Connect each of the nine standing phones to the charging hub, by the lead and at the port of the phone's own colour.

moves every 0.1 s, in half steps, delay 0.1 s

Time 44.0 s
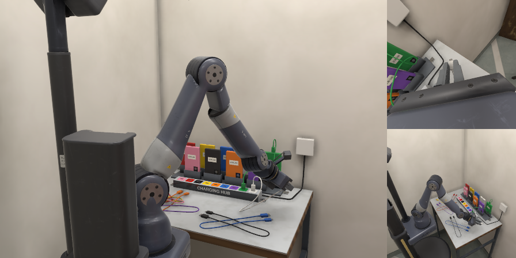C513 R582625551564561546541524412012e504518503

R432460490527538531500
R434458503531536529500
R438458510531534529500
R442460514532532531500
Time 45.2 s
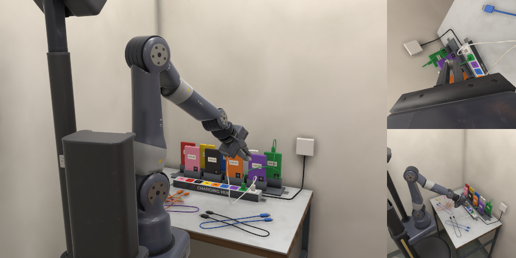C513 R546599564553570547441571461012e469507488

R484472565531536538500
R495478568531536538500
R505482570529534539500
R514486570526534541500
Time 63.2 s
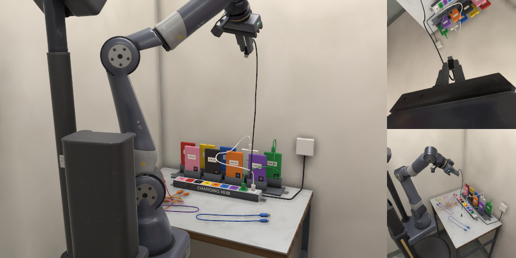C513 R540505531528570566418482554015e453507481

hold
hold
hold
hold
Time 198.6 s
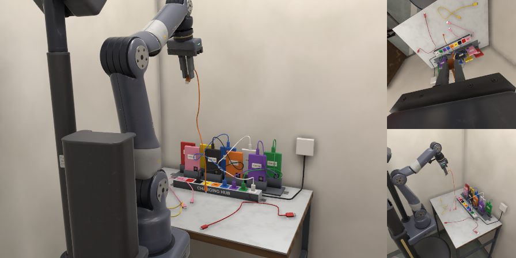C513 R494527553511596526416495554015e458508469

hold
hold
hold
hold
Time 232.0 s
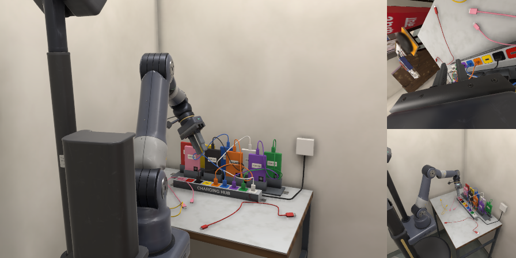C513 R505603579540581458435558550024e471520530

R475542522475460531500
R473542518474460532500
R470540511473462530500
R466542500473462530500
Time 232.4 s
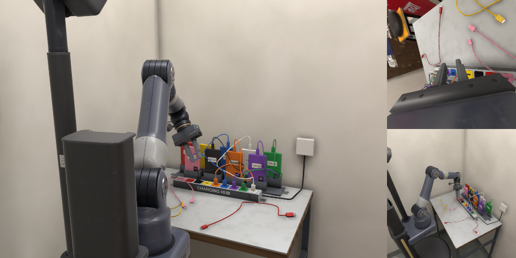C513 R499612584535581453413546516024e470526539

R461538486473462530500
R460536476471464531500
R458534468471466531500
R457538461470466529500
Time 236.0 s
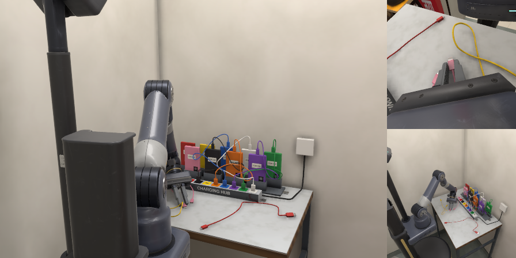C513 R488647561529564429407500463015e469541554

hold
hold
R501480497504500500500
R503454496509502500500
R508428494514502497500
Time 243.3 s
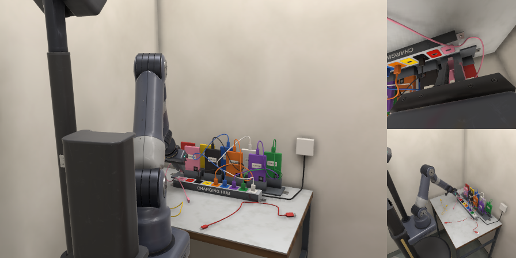C513 R484632613528576559410500543015e466519529

R501508497498500501500
hold
R502500499
hold
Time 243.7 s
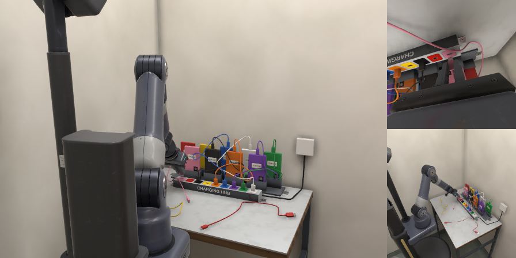C513 R484633613528576558410500543015e466519530

hold
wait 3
R501496497
hold
hold
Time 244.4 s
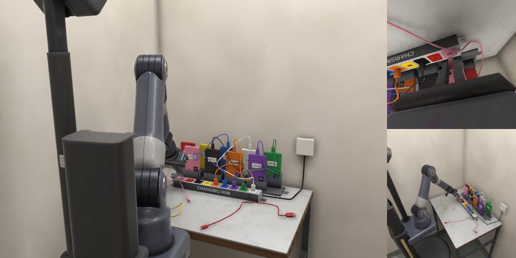C513 R484633613528576558410500543015e466519530

hold
R501504497
R499510498503502501500
R499510498
R501510497
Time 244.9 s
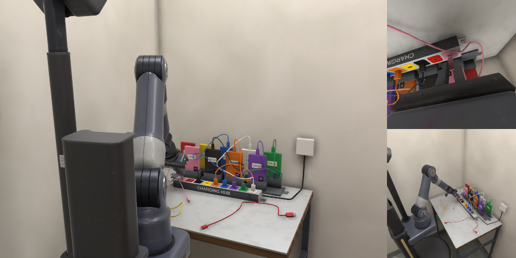C513 R484634613528576559410499544015e466520531

R501512497
R501514497
R501514497
R502520499
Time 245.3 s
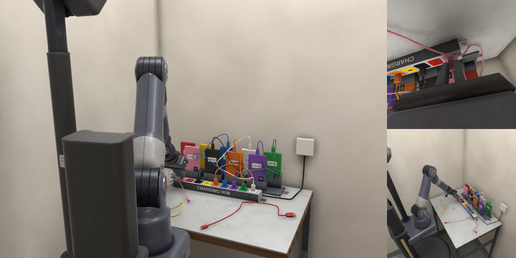C513 R484636612528575560410499544015e466521533

R502526499
R502530499
R502526499
R501522497
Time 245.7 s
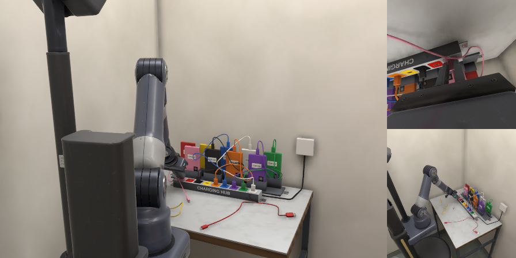C513 R484638612529574561410499544015e466522534

R502514499
R502504499
R502498499
R501492497
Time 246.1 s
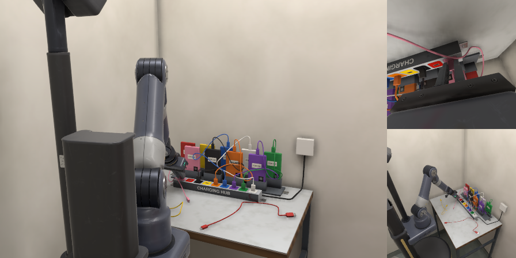C513 R484638613528575559410499544015e466522533

hold
hold
R501498497
hold
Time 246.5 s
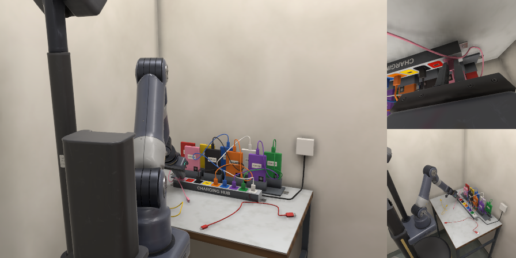C513 R484638613528576559410499544015e466522533

R501498497500500500500
hold
hold
hold
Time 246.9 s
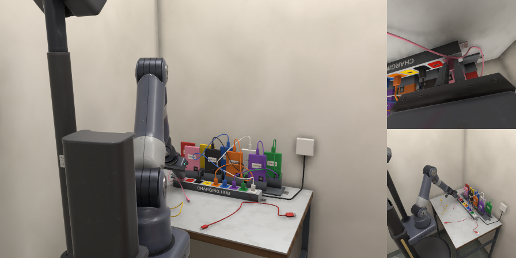C513 R484638613528576559410499544015e466522533

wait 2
R501498497500500500510
R501498497500500500508
R501498497500500500507
R498490492
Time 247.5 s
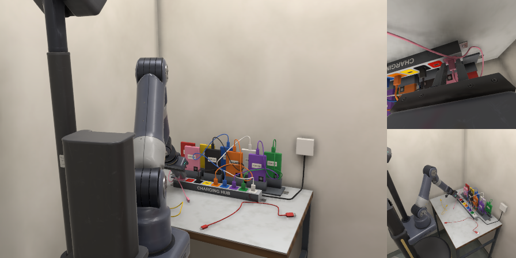C513 R484637612528576559410499544026e466522533

R493474483502500499490
R488460472501496493500
R486454464497492481500
R489458465488490468500
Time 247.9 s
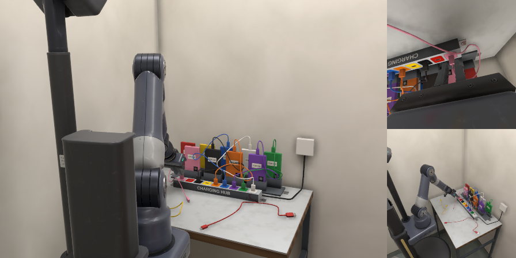C513 R482630607531574559409505541016e464517525

R493468465478488457500
R498480470470488455500
R503486471462490457500
R508492471455494461500
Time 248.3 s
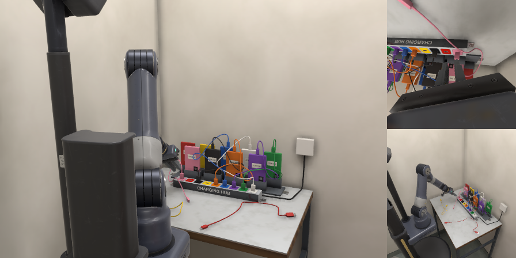C513 R481625600551573547414542528016e459516522

R510496472451496467500
R511500474449498475500
R512500476445502481500
R512502476443504489500
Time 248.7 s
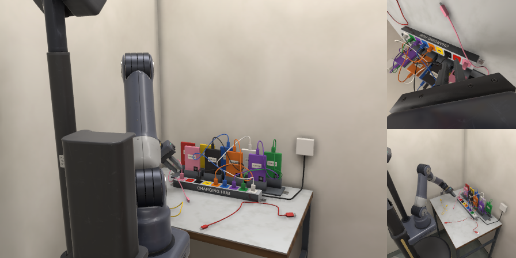C513 R483625595565574518424565506016e456519528

R512502476441504499500
R513504477441504508500
R511506478444506513500
R511508478446506522500
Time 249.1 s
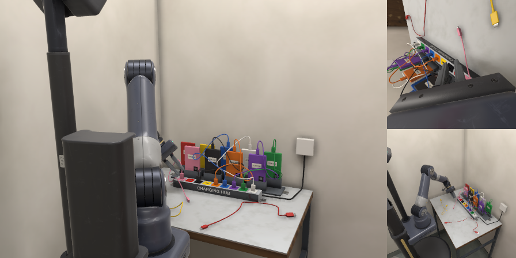C513 R485626590562577482421559480016e457525538

R511510478449504527500
R510514481451504532500
R509518482453504536500
R508522485459504537500
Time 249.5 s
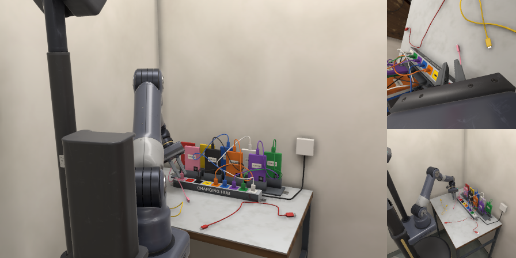C513 R487629586542576451410528466016e464533548

R505524488463504537500
R504526491474504527500
R504528491485502515500
R502522490491500505500
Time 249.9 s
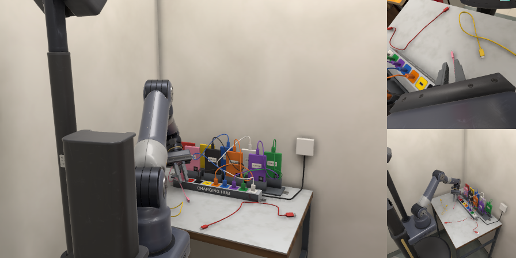C513 R488635584525571435406501465016e469542555

R502512495
R501504497
hold
R501500497
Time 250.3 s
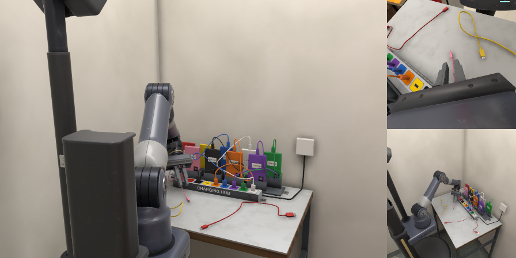C513 R488637584525570433406501465016e469544556

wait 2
R503500496
R506510486503502494500
R510522472505504488500
R513530464507504487500
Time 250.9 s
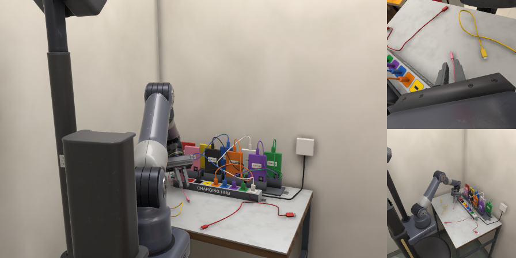C513 R489639581528570434406505466016e469543556

R515534463506504490500
R513530468
R509522475
R507512483
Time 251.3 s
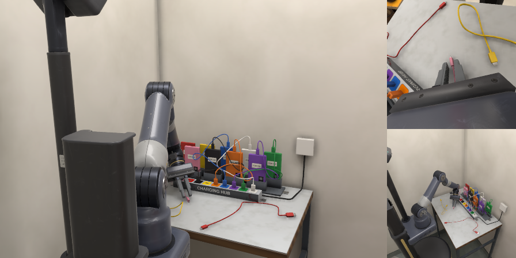C513 R491646574529571436406510468016e470543555

R504506491502500499500
hold
hold
R500500500500500500484
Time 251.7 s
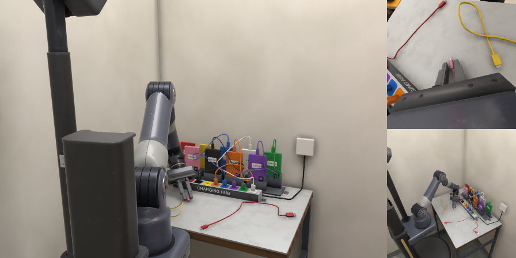C513 R492647573530571436406511468016e470543555

hold
hold
R501498497
hold
hold
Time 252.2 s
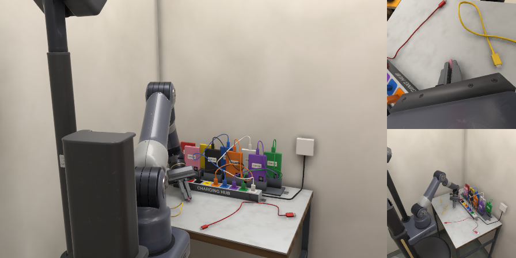C513 R492647574530571436406511469007e470543555

R501476497
R500450500501500502500
R501426506509494509500
R503412514517488516500
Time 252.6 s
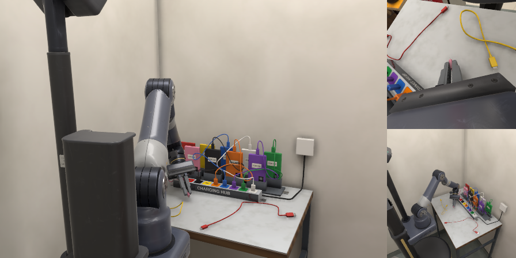C513 R492638574529573438406509467007e470536550

R504414534525484526500
R504430555530480532500
R505444565536478535500
R506454563536476535500
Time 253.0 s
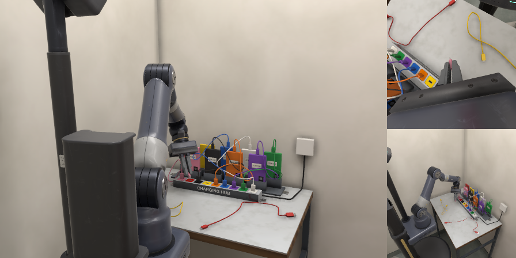C513 R493622585518590460411497454007e472525537

R506456560536476535500
R505458558536476535500
R505460558537476537500
R505462556536478535500
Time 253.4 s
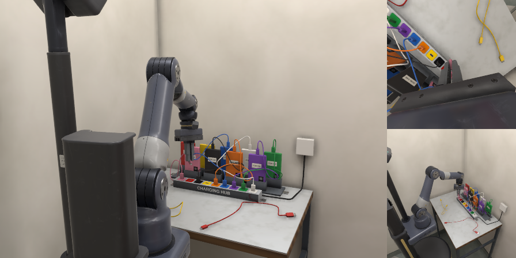C513 R494613598497599488423490437007e477521531

R505458556536478535500
R505458556537476537500
R506458560537476537500
R506456563536476535500
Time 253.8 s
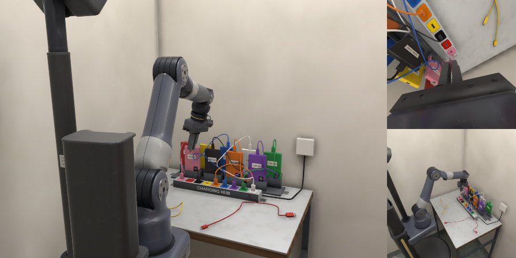C513 R495604611470595512439490422007e483522530

R505452570536476535500
R504454572535478533500
R504480568528482528500
R504512555520488521500
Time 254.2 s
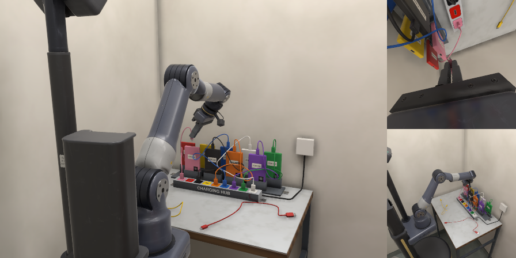C513 R496596627445580526454498411007e492530538

R502528530
R500528509504500503500
R499518498
R498510496
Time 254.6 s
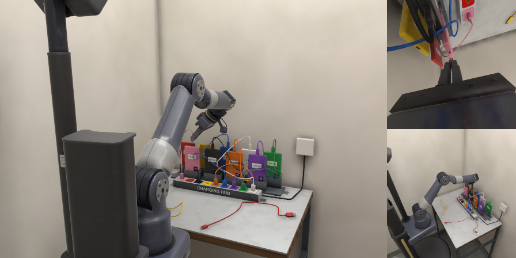C513 R496601631441576529456500410007e494535541

R499502498500500500500
hold
R501498497
hold
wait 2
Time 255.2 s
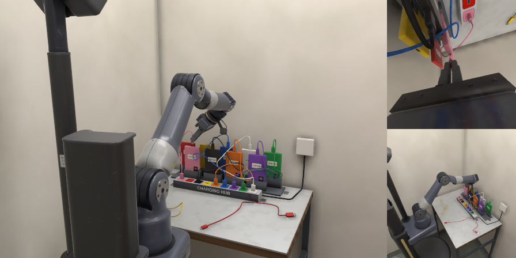C513 R496602631441576529457500410007e494535542

R498506496
R497512495
R498512496501498502500
R499510498
R499512498500500500500
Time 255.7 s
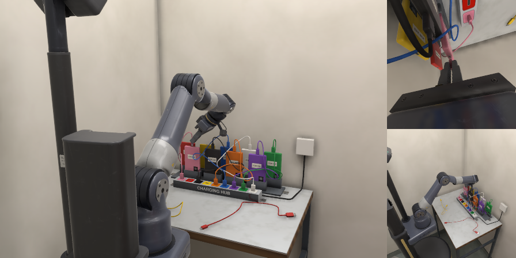C513 R496604631440575528457500410007e495536542

R501514497
R501518497
R501524497
R499528498
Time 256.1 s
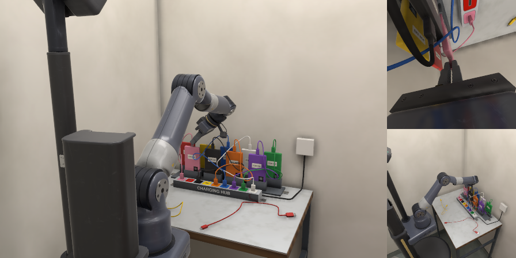C513 R496605631440574529457501410007e495536542

R499532498
hold
hold
R499518498
R499508498
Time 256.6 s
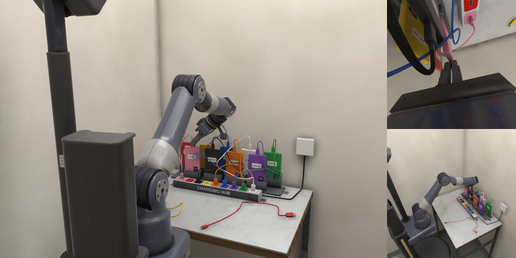C513 R496606631440574530457501410007e495536543

R499502498
R499496498
hold
hold
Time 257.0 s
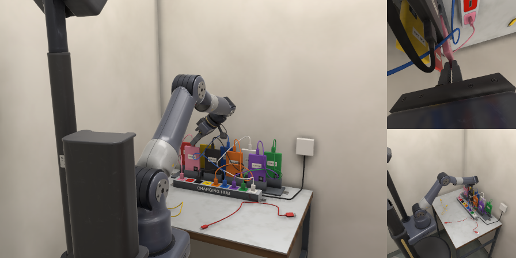C513 R496606631440575528457500410007e495536543

R500496496500500500510
R500496496500500500508
hold
hold
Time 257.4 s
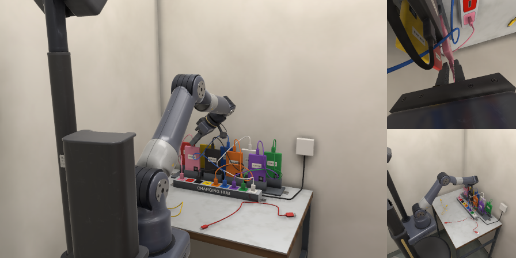C513 R496606631441575528457500410015e495536542

R501498497500500500503
R508488494
R519474488502500499508
R529458478504504498500
R534448466504510498500
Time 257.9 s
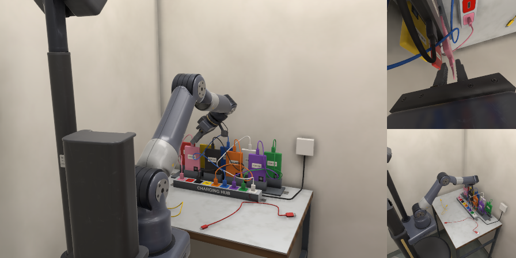C513 R498602629441575529457501410023e495533539

R518456448495520507500
R493472431484530517500
R479486430478538523500
R474494437476542524500
